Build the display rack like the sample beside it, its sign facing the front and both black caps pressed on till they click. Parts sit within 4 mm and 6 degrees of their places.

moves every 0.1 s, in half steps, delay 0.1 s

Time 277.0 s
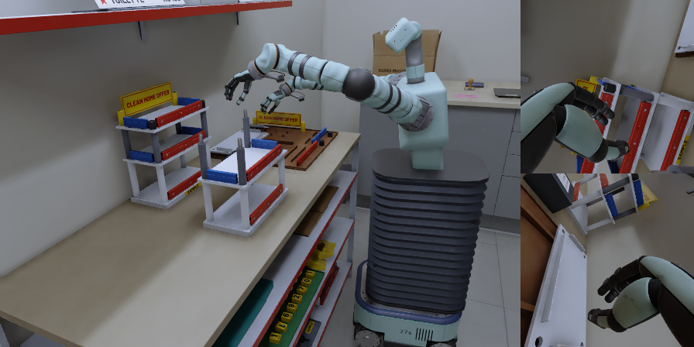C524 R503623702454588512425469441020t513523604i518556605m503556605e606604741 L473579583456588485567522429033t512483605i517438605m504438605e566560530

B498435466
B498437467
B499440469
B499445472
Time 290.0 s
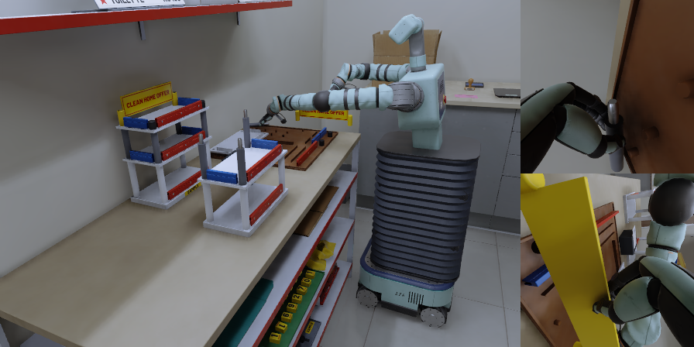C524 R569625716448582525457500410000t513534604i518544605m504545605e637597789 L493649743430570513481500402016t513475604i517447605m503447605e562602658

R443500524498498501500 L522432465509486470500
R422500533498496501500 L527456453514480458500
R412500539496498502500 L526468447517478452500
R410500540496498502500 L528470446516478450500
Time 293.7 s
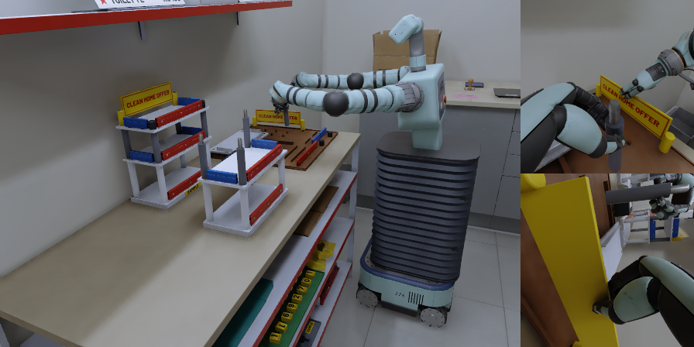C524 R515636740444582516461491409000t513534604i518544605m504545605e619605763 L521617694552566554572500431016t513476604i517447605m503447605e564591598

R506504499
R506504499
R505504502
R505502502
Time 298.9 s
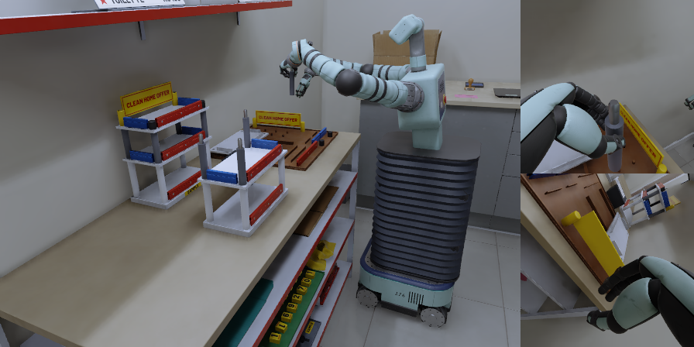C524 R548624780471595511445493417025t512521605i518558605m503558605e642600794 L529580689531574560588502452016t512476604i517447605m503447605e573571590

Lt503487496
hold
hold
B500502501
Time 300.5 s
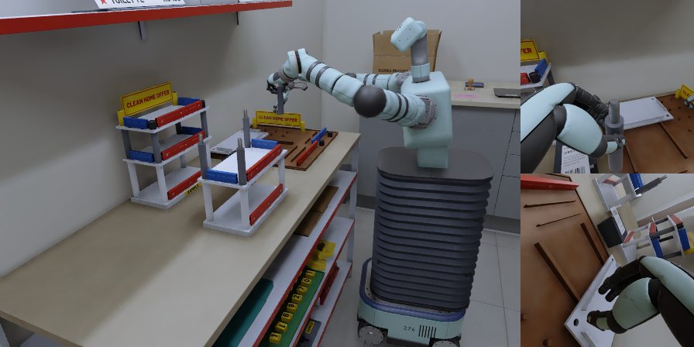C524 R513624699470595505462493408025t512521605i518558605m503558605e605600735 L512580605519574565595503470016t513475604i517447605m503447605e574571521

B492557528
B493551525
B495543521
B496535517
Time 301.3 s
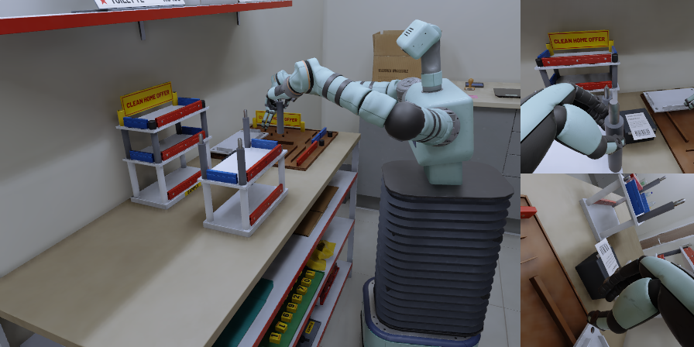C524 R500624646470595502473493404025t512521605i518558605m503558605e585600689 L510580553511574567598502481016t512476604i517447605m503447605e581571474

hold
hold
hold
hold
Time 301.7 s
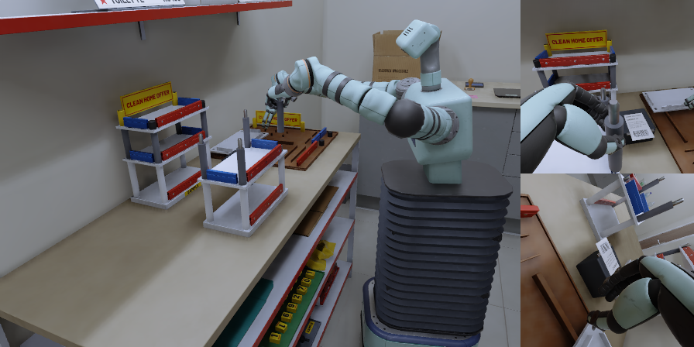C524 R500624648469595502473493404025t512521605i518558605m503558605e585600689 L510580555511574566598502481016t512476604i517447605m503447605e581571474

hold
hold
L503498504
L502512502
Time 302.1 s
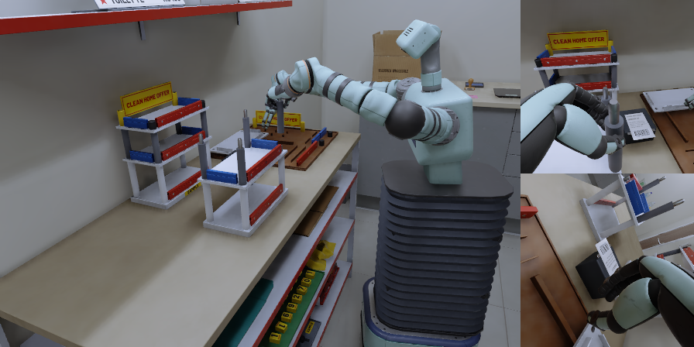C524 R500624647469595502473493404025t512521605i518558605m503558605e585600689 L510580554511574567598503481016t512476604i517447605m503447605e582571474

L500526500
L500528500500500498500
L502524500
L504514499
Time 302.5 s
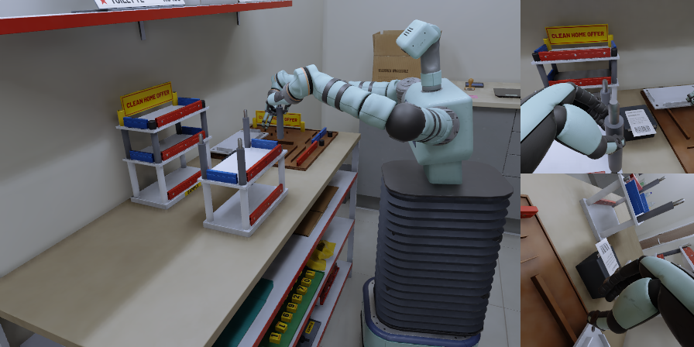C524 R500624647469595502472493404025t512521605i518558605m503558605e585600689 L510585554512574567598502481016t512476604i517447605m503447605e582573473

L504502501
hold
hold
hold
L502500500498500502500
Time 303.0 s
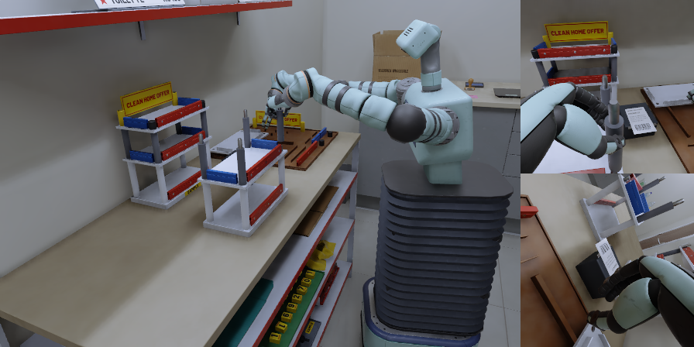C524 R500624647469595502472493404025t512521605i518558605m503558605e585600689 L510587554512574566598502481016t512476604i517447605m503447605e582573472

L502502500
L504504501
L504506501
L502508500
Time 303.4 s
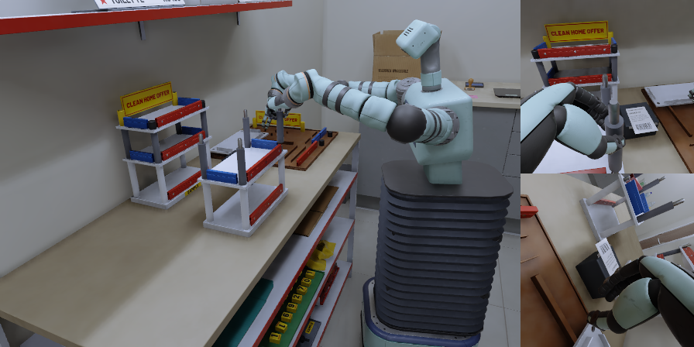C524 R500624647469595502472493404025t512521605i518558605m503558605e585600689 L510588554511574566598502481016t512476604i517447605m503447605e582573472

L502508500
L502508502
L502508502
L504506501
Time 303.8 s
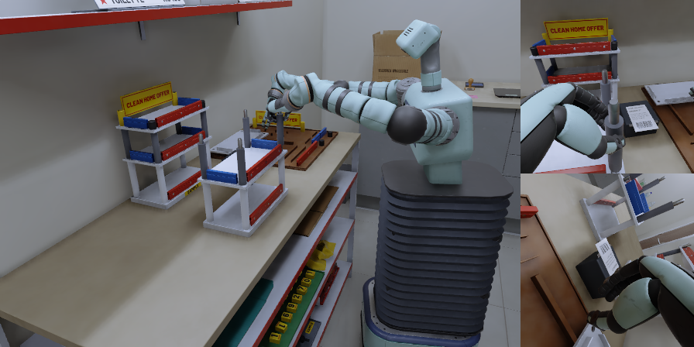C524 R500624647469595502472493404025t512521605i518558605m503558605e585600689 L510591554511574566598502481016t512476604i517447605m503447605e582574472

L504506501
L502508500
L502508500
L504508501
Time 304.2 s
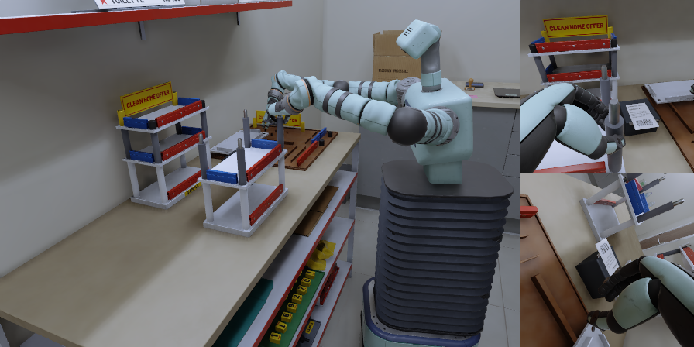C524 R500624647469595502472493404025t512521605i518558605m503558605e585600689 L510593554511574566598502481016t512476604i517447605m503447605e582575472

L504506501
L502506502
L502506502
hold
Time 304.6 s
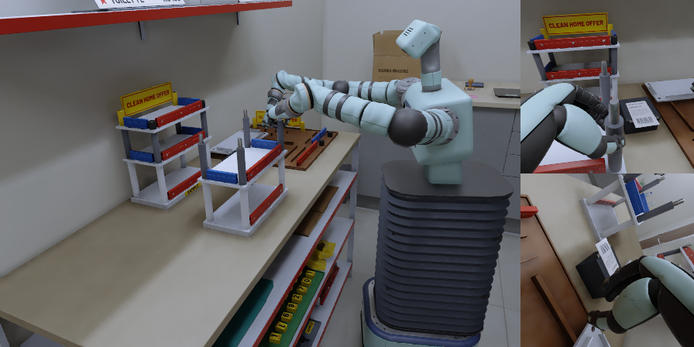C524 R500624647469595502472493404025t512521605i518558605m503558605e585600689 L510595554511574566598502481016t512476604i517447605m503447605e583575471

L502498500
hold
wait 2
Lt502488497
Rt500502500i500498500m500498500 Lt501494499i500504499m500502499
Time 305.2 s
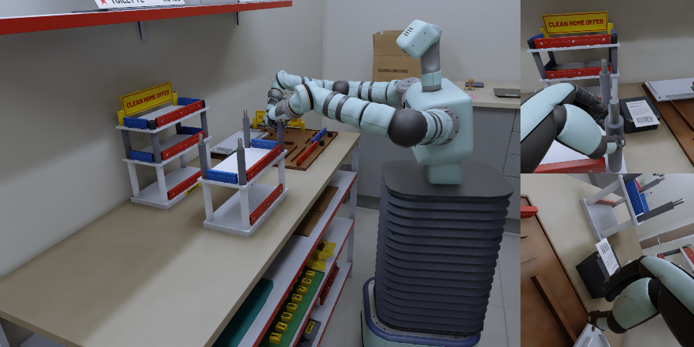C524 R500624647469595502472493404025t512521605i518558605m503558605e585600689 L510596554511574566598502481016t512476604i517447605m503447605e583576471

Rt501513497i500493499m501496499 Lt499500500i500501500m500501500
Rt500503500i500498500m500497500 Lt500501500i500499500m500499500
Rt501509498i500495499m500497499 Lt500501500i500498500m500498500
Rt502521491i499486495m500492497 Lt500501500i500497500m500497500
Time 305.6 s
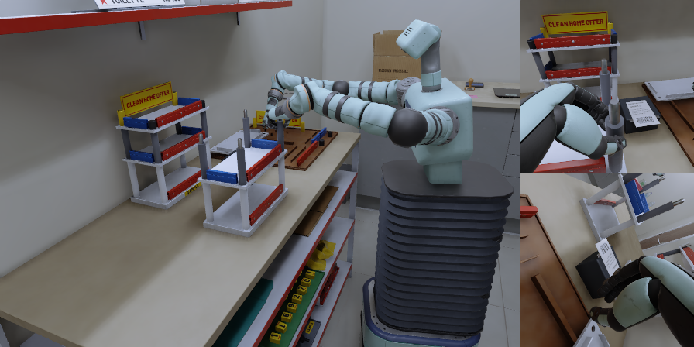C524 R500624647469595502472493404014t513528603i518553605m504555605e585600689 L510596554511574566598502481018t512477604i517446605m503447605e583576471

Rt500505499i500496499m500498499 Lt500502500i500497500m500496500
Rt499493502i500504501m500501501 Lt500506500i500494500m500493500
hold
Ri500505502 Lt500503500
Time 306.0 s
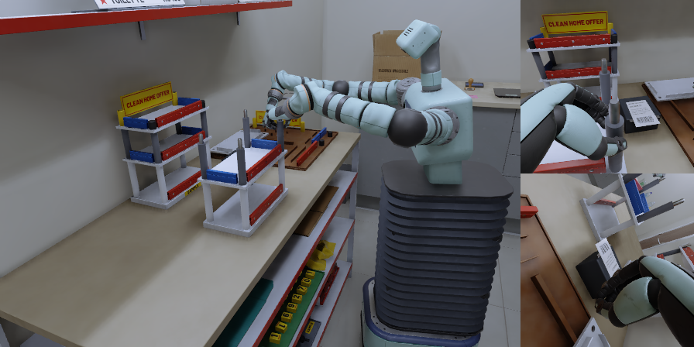C524 R500624647469595502472493404003t513535602i517549604m503551604e585600689 L510596554511574566598502481024t512479604i517442605m503443605e583576471

Lt500501500
hold
hold
R506496499 L504486501
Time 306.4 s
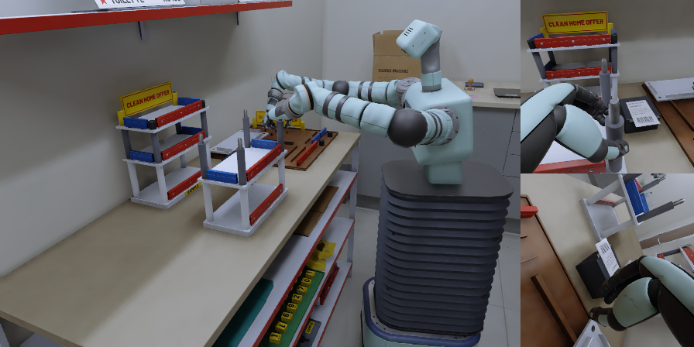C524 R500624647469595502472493404016t512526604i518554606m503554605e585600689 L510596554511574566598502481032t512483604i517439605m503439605e583576471

R508496499500500498500 L504468501
R512494500499498496500 L503452506496500501500
R516494499501498494500 L502440512490500502500
R522492498500498492500 L500456520482500503500
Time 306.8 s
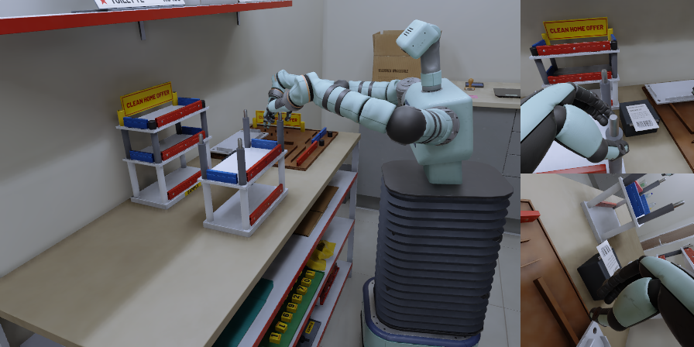C524 R501624647471596502473494404016t512525604i518554606m503554605e586599689 L510589555511576564598502481032t512483604i517439605m503439605e582574472

R526492497500496490500 L498490531472500505500
R528492497500496488500 L498516535469500506500
R530490496500496488500 L498524535467498506500
R533490494500496488500 L499524537467498506500
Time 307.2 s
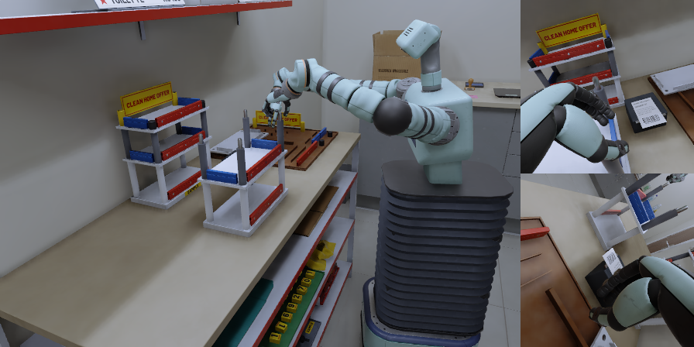C524 R507623646479598501475496403016t512525604i518554606m503554605e586598690 L509588560508588547598501481032t512483604i517439605m503439605e576571479

R533490494499496486500 L499526537467500506500e466480549
R533490494499496486500 L499530537466500504500
R533488494499494486500 L498534535466498504500
R530490496500496488500 L498546533467498506500
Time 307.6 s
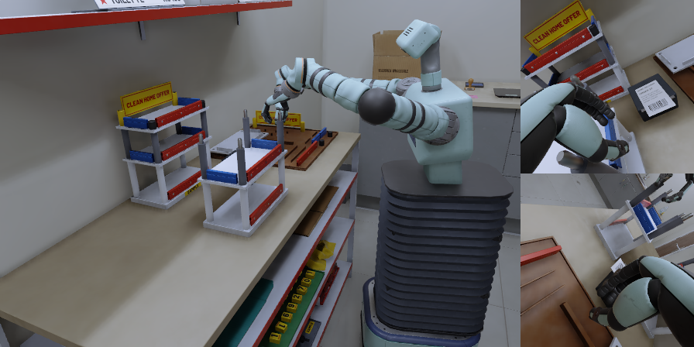C524 R514621645489599501478498403016t512525604i518554606m503554605e587596692 L507596568504597523598500481032t512483604i517439605m503439605e569566489

R526492497500496490500 L498556533469500506500
R524494496500496490500 L501566526476500504500
R519494494499498492500 L501572516484500503500
R515492495499498494500 L501564506490500502500
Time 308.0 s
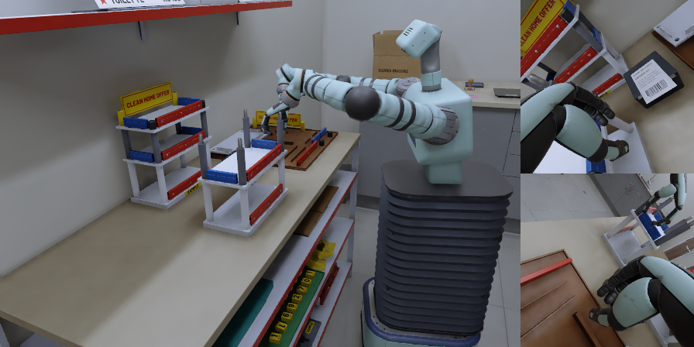C524 R519620644497600500481500402016t512525604i518554606m503554605e588594693 L506610573501600502598500482032t512483604i517439605m503439605e562567499

R512494498 L502548502
R508496499500500498500 L504528499
L504510499
hold
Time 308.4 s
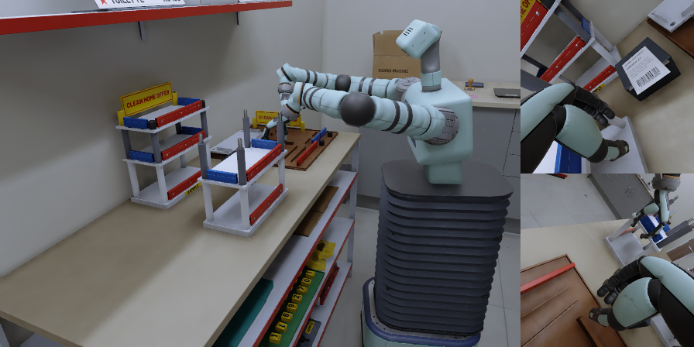C524 R521619643500600500481500402016t512525604i518554606m503554605e588594693 L506620574500600499598500482032t512483604i517439605m503439605e560571501

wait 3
R502496498 L502496498
hold
L502498498
hold
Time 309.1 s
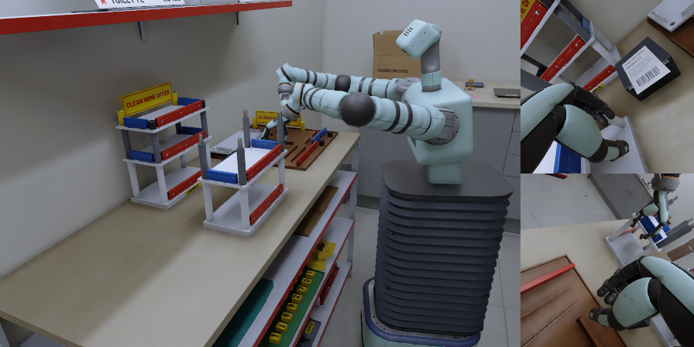C524 R521619643500600500481500402016t512525604i518554606m503554605e588594693 L506620574500600499598500482032t512483604i517439605m503439605e560571501

L502496500
hold
B501497498
B504487490
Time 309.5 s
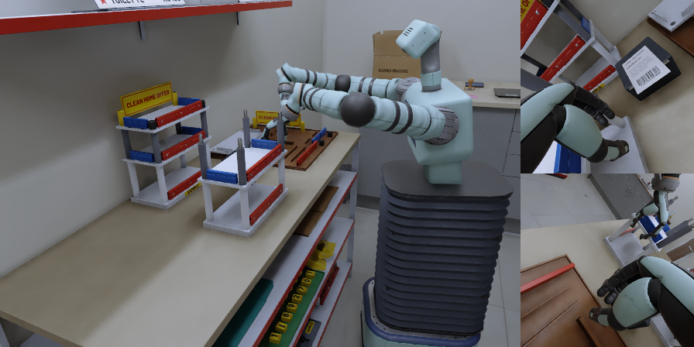C524 R521619643500600500481500402016t512525604i518554606m503554605e588594693 L506620574500600499598500482032t512483604i517439605m503439605e560571501

B508473479
B511461469
B513451462
B515445457
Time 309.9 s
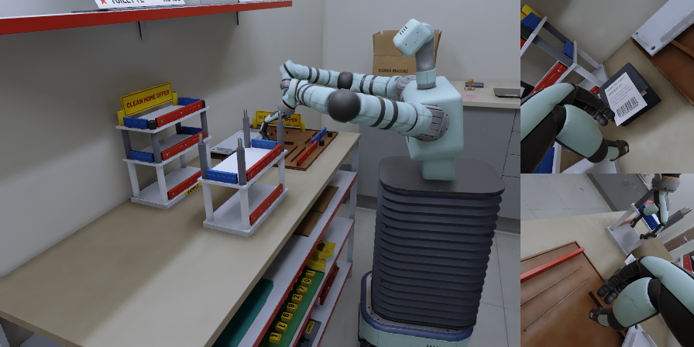C524 R524619666500600500474500403016t512525604i518554606m503554605e594594708 L505620598500600500597500474032t512483604i517439605m503439605e554571518

B516444456
B515446457
B513453462
B510462470
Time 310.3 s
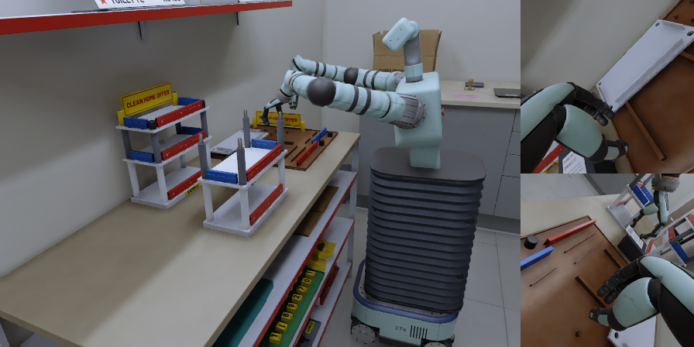C524 R535620710500600500461500408016t512525604i518554606m503554605e609594740 L507620645500600499592499462032t512483604i517439605m503439605e545571557

B507474480
B503488490
hold
hold
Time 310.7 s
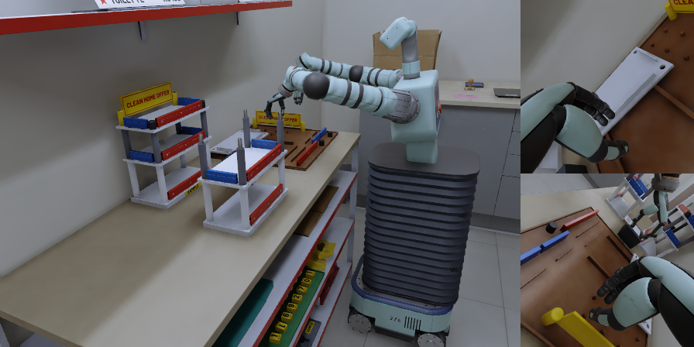C524 R542620726500600499456499410016t512525604i518554606m503554605e619594755 L510619663500600499590500457032t512483604i517439605m503439605e543571576

hold
hold
R504500509
hold
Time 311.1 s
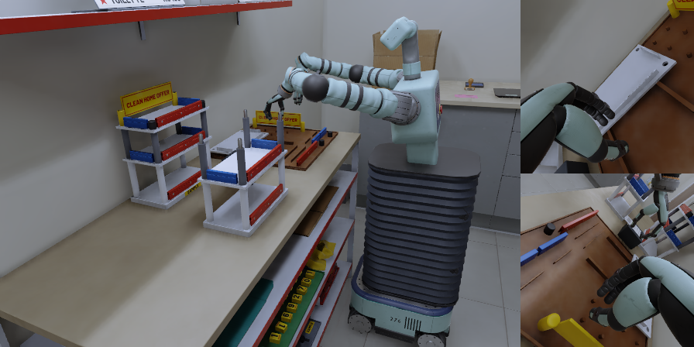C524 R541619724500600500457500410016t512525604i518554606m503554605e619594755 L509620661500600499590500457032t512483604i517439605m503439605e542571577

hold
hold
hold
L489506505t500498500i500501500m500501500
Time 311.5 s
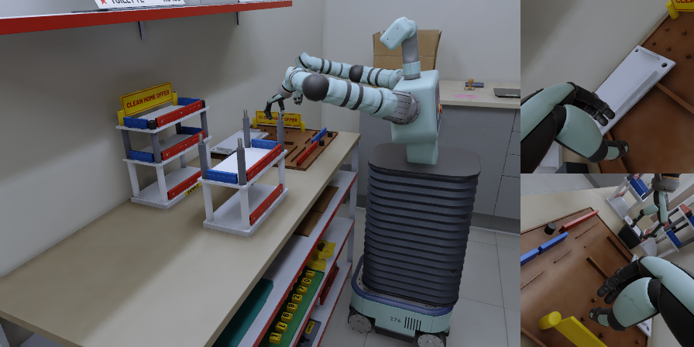C524 R541619724500600500457500410016t512525604i518554606m503554605e619594755 L509620661500600499590500457032t512483604i517439605m503439605e542571577

L472516516t500495500i500505500m500505500
L454528524
L439538531t500495500i500505500m500505500
L431542533t500496500i500504500m500504500
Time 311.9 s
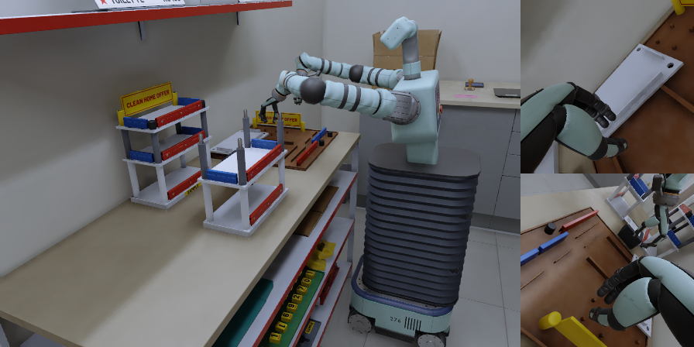C524 R541619724500600500457500410016t512525604i518554606m503554605e619594755 L501625665500600499590499457023t512479604i517443605m503443605e541575581

L431544533i500502500m500501500
L433542532t501493499i500505499m500502500
L441540530504500503500t501500500i500501500m501500500
L465536519t500496499i500504499m500502500
